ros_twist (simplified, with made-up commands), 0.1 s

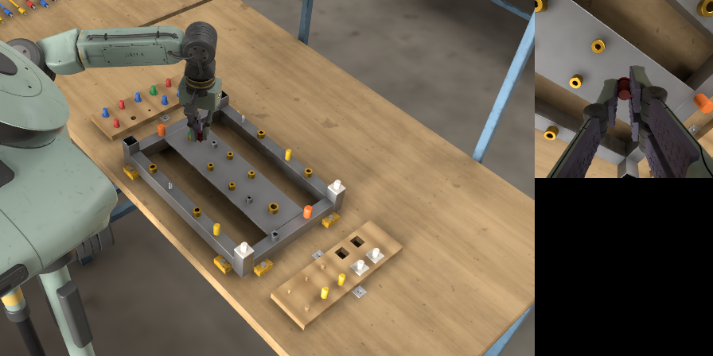R 605 55 130, 0 1 -100, -49 87 1, 10. Base. Camera -139 -736 1146, 54 42 -73, 67 -74 6

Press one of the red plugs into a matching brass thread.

twist: {linear: {x: -0.015, y: -0.086, z: -0.060}, angular: {x: 0.00, y: 0.00, z: 0.00}}
gripper: {position: 0.000}
cmd_vel: {linear: {x: 0.000, y: 0.000}, angular: {z: 0.00}}
